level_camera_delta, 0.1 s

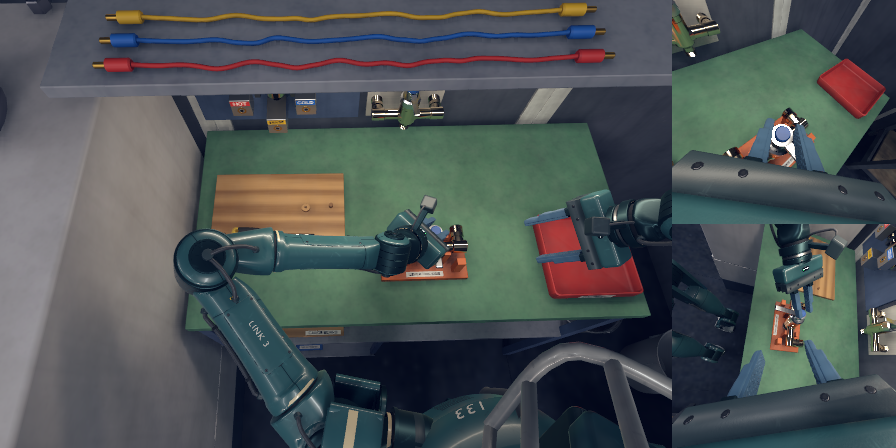R 353 670 268, -54 83 16, -31 -37 88, 56. L 215 809 348, 57 65 50, 66 0 -75, 28. Base. Camera 994, 0 91 40, 100 -1 0

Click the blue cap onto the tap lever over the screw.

R500500500 L500500499500500500509 B500500500
